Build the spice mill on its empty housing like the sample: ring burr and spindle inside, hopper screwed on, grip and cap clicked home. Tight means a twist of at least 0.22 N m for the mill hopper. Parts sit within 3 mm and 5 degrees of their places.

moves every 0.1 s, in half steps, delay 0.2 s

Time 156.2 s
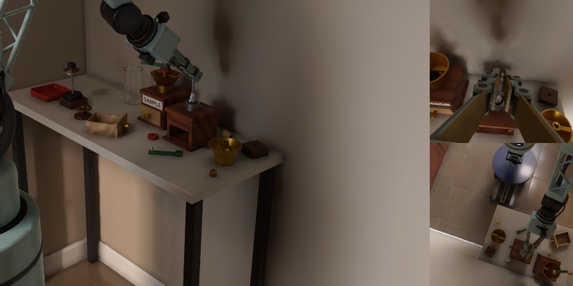C524 R488640691555562555571500430008e427480596

R500526500
R500516500
hold
hold
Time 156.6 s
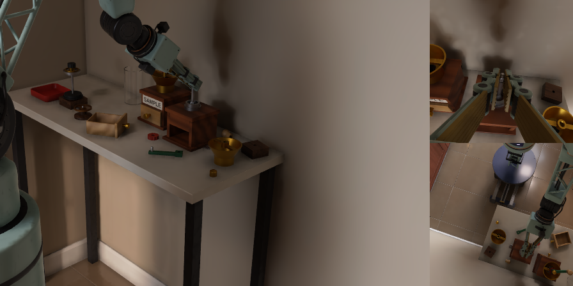C524 R488645690555563555571500429008e428483599

hold
R500502500498500501518
hold
hold
hold
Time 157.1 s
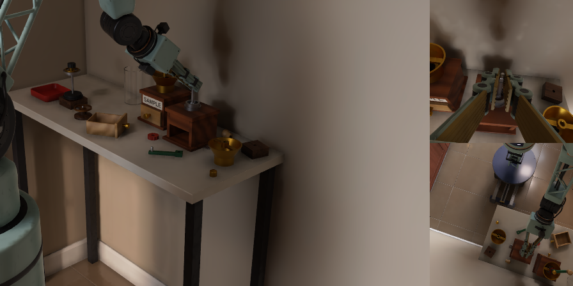C524 R488645691555563555571500430021e428483599

R495494494
R486486484
R471478469500504500505
R455476455496514502500
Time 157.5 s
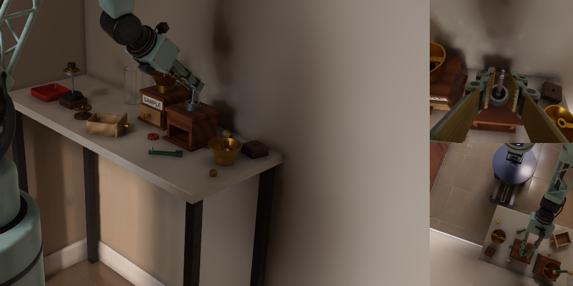C524 R487644689555563555571500430026e427482598

R454482448495524502512
R467494451493532503500
R487508457492538506500
R514516463492544510500
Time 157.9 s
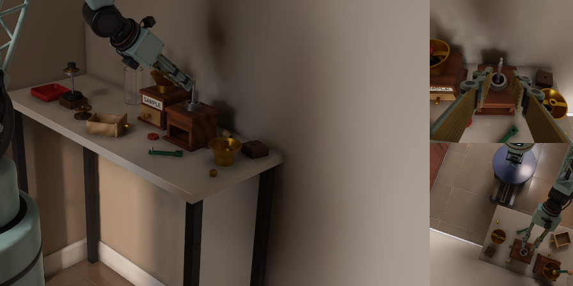C524 R478640679561565546561500420038e417477595

R535520466492550512500
R548524469496552515500
R547526472498552519500
R548524469499552522500
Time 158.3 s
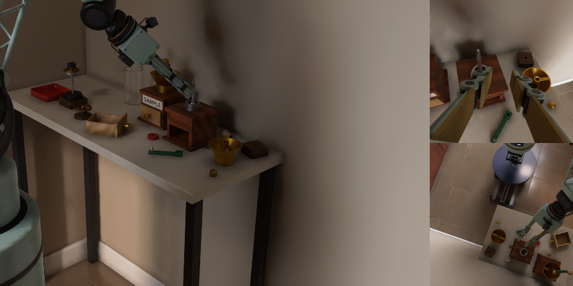C524 R483643673566571525536500407038e416478597

R548524471503552525500
R548522469506552528500
R547524468508554532500
R548524469509554533500
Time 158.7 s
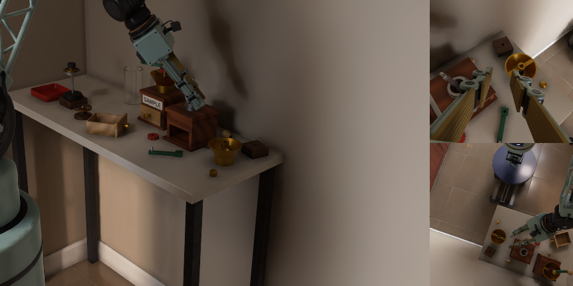C524 R494649666556583500493505400038e427483599

R548524471512552536500
R547522472516552539500
R546522470518550540500
R545524473520550539500
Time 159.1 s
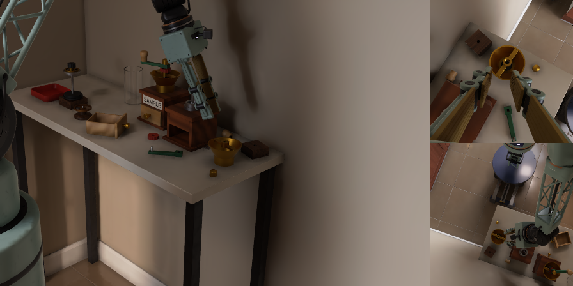C524 R502653661535593490459506409038e439486598

R543528474520546535500
R538532478519540531500
R524534485514524520500
R512532492507510510500
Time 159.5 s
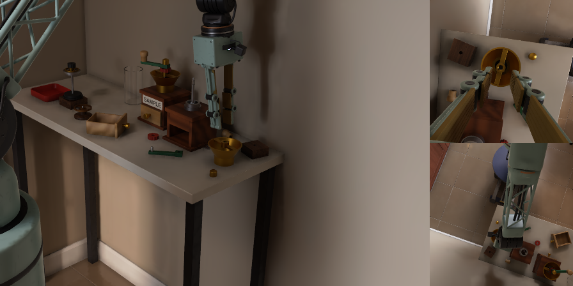C524 R511659655507600496429502430038e459488591

R499522498
hold
hold
hold
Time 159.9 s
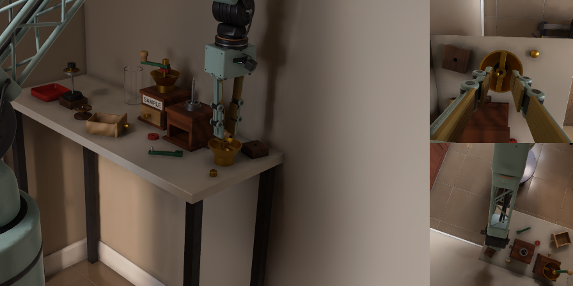C524 R514664654500600500424500435038e467492589

hold
R500516500
R500534500
R501542502
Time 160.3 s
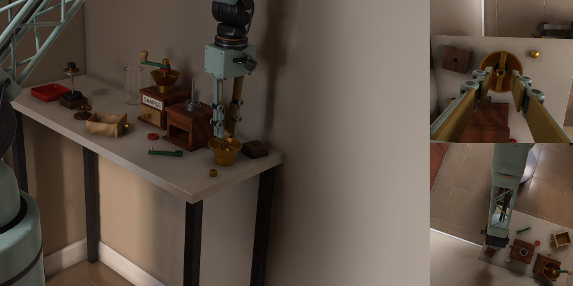C524 R513664654500600500424500435038e467492589

R500532500
R500518500
hold
hold
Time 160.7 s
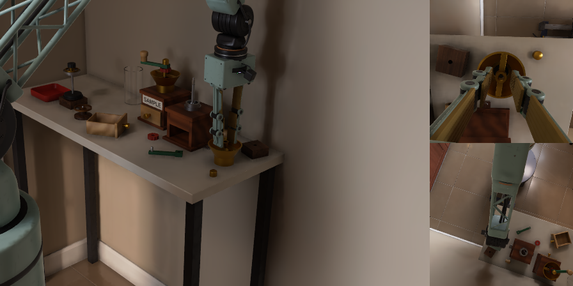C524 R513672654500600499424500435038e469496592

R500498500500502500472
hold
hold
hold
hold
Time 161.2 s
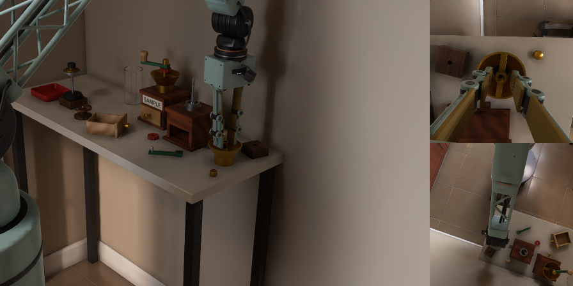C524 R514672654500600500423500436038e469497592

hold
hold
hold
R500484500500498500500
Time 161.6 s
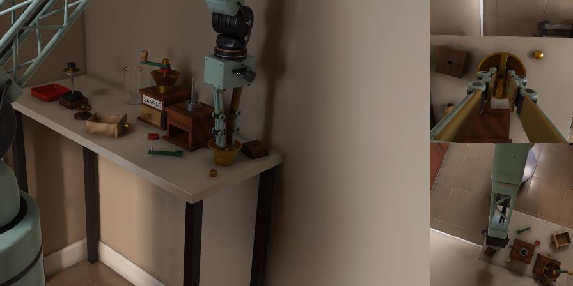C524 R514672654500600500423500436022e469497592

R499464503500494500500
R489440514500478500500
R479428527500458500500
R474422538500444500500
R471418542500436500500
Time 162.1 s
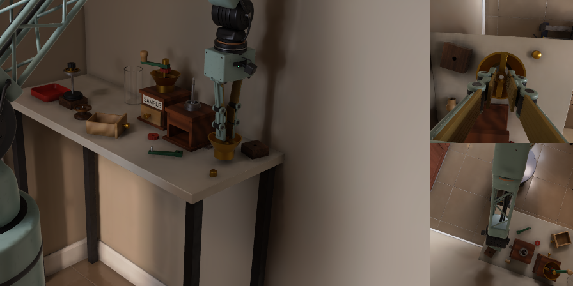C524 R513665655500600500428500431022e467493590

R469418543500432500500
R467416544500432500500
R468418545501432502500
R470418545501432502500
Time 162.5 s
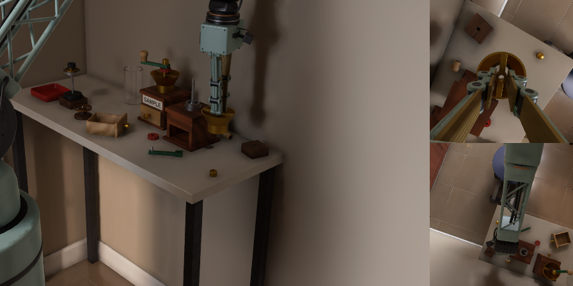C524 R507648663501600500466500406022e458486588

R470418545500432500500
R468418545502432499500
R468420545502432499500
R466428546500434500500
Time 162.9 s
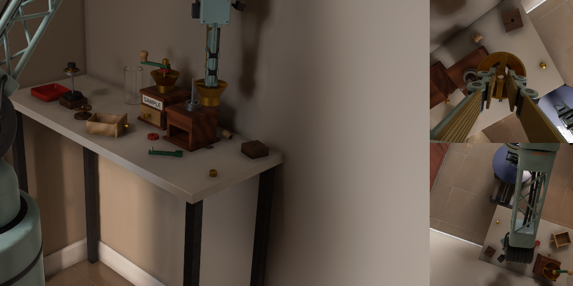C524 R500631673501600500516500401022e451481587

R464450552501438502500
R462474552499444503500
R470496545498456501500
R477506532498470501500
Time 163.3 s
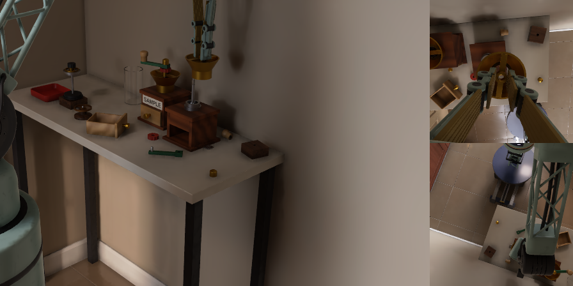C524 R492615684501600501565500424022e444480589

R489510518501484502500
R496510506
R498512501
R500508500
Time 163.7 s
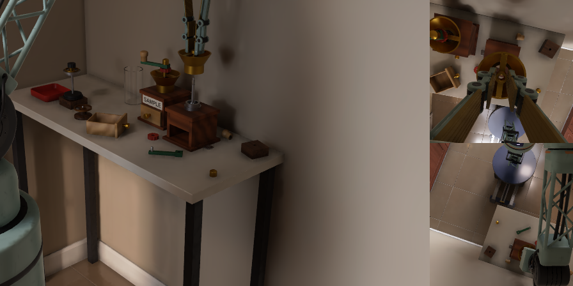C524 R488616690500600499578499437022e443483593

R500504500
hold
hold
hold
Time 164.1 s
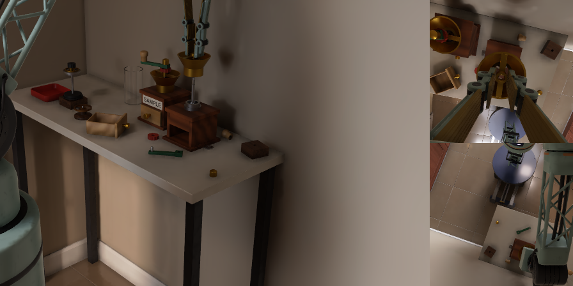C524 R488618691500600500578500437022e443483593

R501516502
R501534502
R501554502
R500562500
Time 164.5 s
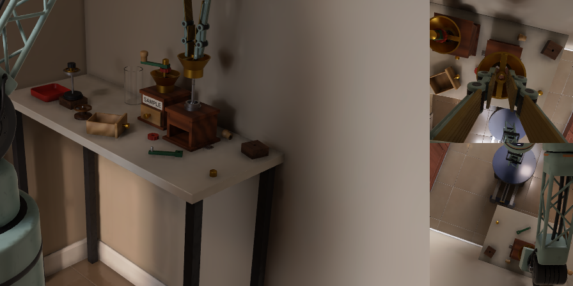C524 R488620691500600500578500437022e444484594

R500568500502498499500
R500570500
R500556500
R500542500
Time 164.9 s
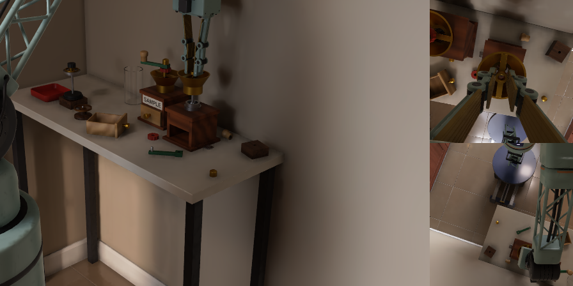C524 R488636691500600500578500438022e446490599

R499534498
R499528498502504499500
R500516500502522499500
R501510502500544500500
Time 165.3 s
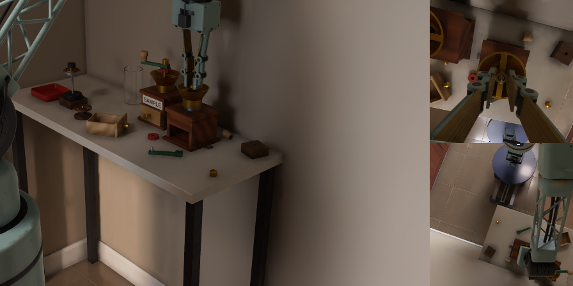C524 R488643691500600500578500438022e447493601

R499502498498564501500
R499502498500578500500
R499502498498584501500
R498502501498584501500
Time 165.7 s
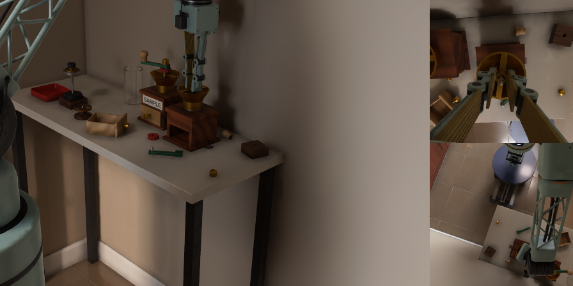C524 R488644691500600500545500410022e447493602

R498502501500586500500
R498502501500586500500
R498502501500584500500
R498502501500584500500
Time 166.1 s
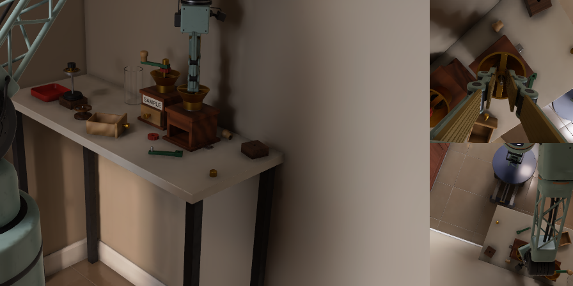C524 R488644691501600500484500401022e447493602

R498502501500586500500
R498502501501586502500
R498502501501584502500
R498502501500584500500
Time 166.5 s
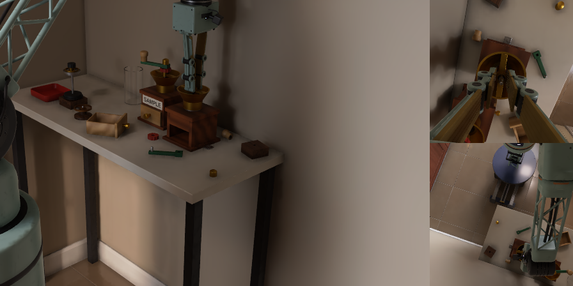C524 R488644691501600500435500424022e447493602

R498500501500586500500
R498500501500586500500
R498500501501584502500
R498500501501584502500
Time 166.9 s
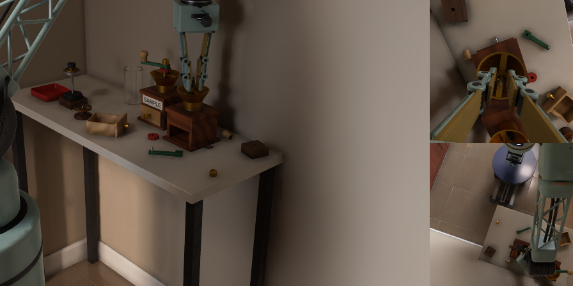C524 R488644691500600500403500476022e447493602

R500500500500584500500
R500500500500584500500
R500500500500584500500
R500500500500584500500
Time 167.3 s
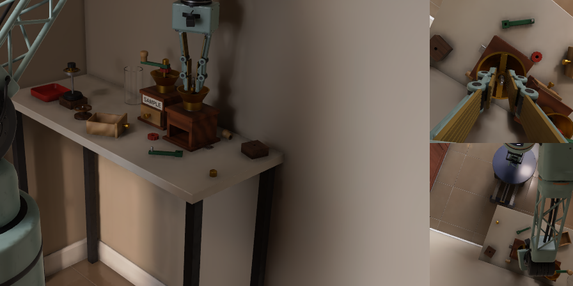C524 R488644691500600500410500544022e447494602

R500500500500584500500
R500500500500584500500
R500500500500584500500
R500500500500584500500
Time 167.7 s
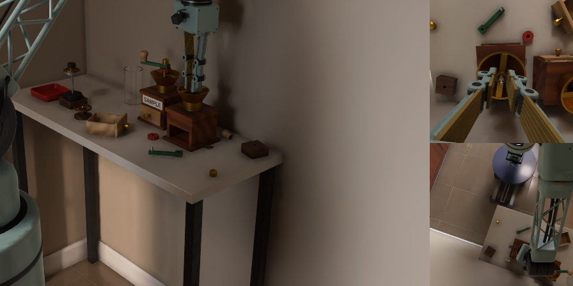C524 R488644691500600500446500584022e447494602

R500500500500584500500
R500500500500584500500
R500498500500584500500
R500498500500584500500
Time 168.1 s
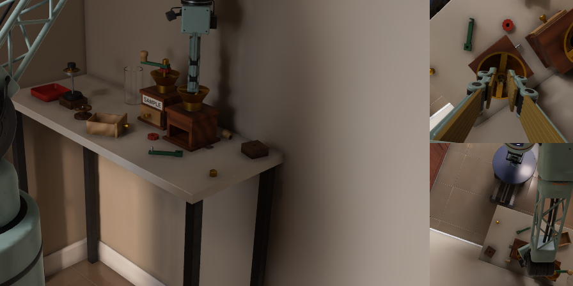C524 R488644691500600500505500600022e447494602

R500498500500584500500
R500498500500582500500
R500498500500582500500
R500498500500584500500
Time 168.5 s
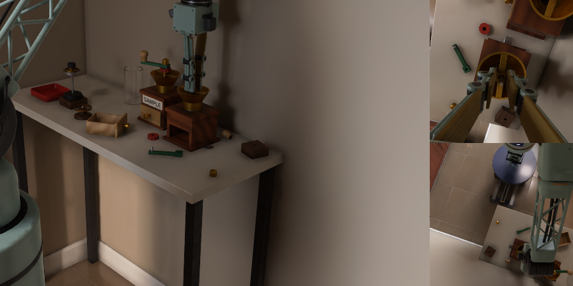C524 R488645691500600500563500578022e448494602

R500498500500584500500
R499498498500584500500
R499498498500582500500
R499498498500572500500
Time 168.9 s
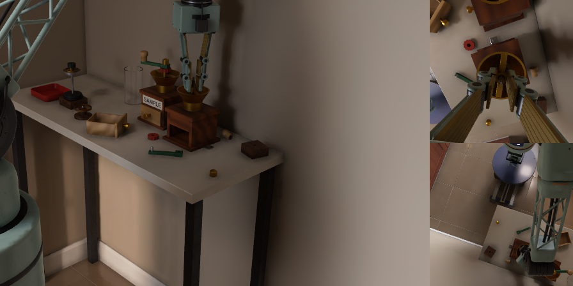C524 R488645691500600500598500520022e447493602

R499498498500556500500
R499498498500532500500
hold
hold
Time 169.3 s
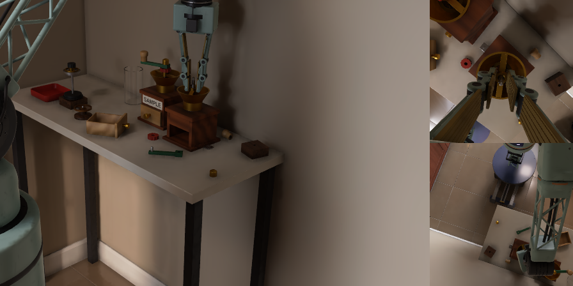C524 R488645691500600500598500479022e447493602

hold
R499498498500500500512
hold
hold
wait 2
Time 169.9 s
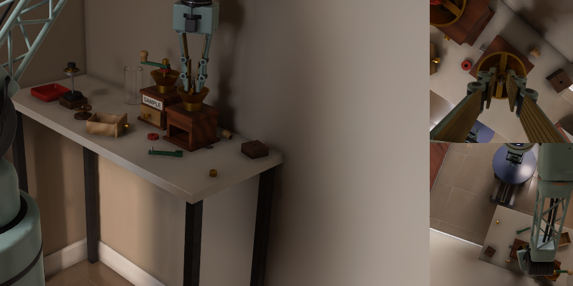C524 R488645691500600500597500478024e447493602

hold
R500496500500498500521
R500488500
R500484500500488500540
